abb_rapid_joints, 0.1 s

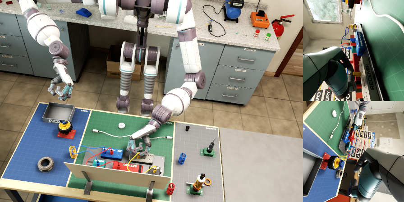R joints 7 84 -19 134 10 -33 3, 569 -374 206, 72 -38 -58, 47 88 0, 12, tips 24 36 133, 26 81 135, 9 54 92. L joints 28 23 -26 101 30 -35 -61, 770 98 70, 82 13 -55, -26 95 -17, 0, tips 21 -46 133, 27 -71 135, 9 -54 81. Torso joints 549. Base. Camera 1475 116 1293, -67 0 -74, -10 99 10
T_ROB_R: MoveAbsJ [6.8,84.4,-18.9,133.7,10.4,-33.3,3.4], vmax, fine, tool0;
T_ROB_R: g_MoveTo 11.7;
T_ROB_R: Set_thumb [23.9,35.7,133.0];
T_ROB_R: Set_index [26.0,81.2,135.2];
T_ROB_R: Set_middle [8.6,54.3,92.5];
T_ROB_L: MoveAbsJ [28.4,22.9,-26.3,100.9,29.5,-35.1,-60.8], vmax, fine, tool0;
T_ROB_L: g_MoveTo 0.0;
T_ROB_L: Set_thumb [21.0,-46.4,132.6];
T_ROB_L: Set_index [27.1,-70.8,135.2];
T_ROB_L: Set_middle [9.2,-53.8,81.0];
Set_torso [549.1];
Set_base [0.0,0.0,0.0];

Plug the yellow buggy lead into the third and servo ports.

T_ROB_R: MoveAbsJ [7.2,84.3,-18.9,133.7,10.9,-33.4,3.1], vmax, fine, tool0;
T_ROB_R: Set_thumb [24.2,35.4,133.0];
T_ROB_R: Set_index [26.0,81.1,134.7];
T_ROB_R: Set_middle [8.6,54.6,91.8];
T_ROB_L: MoveAbsJ [28.4,22.9,-26.5,100.3,29.3,-34.7,-61.1], vmax, fine, tool0;
T_ROB_L: g_MoveTo 0.4;
T_ROB_L: Set_thumb [27.3,-69.2,118.6];
T_ROB_L: Set_index [32.1,-47.7,120.1];
T_ROB_L: Set_middle [9.1,-55.3,79.0];
Set_torso [548.0];
Set_base [-0.1,0.0,0.0];
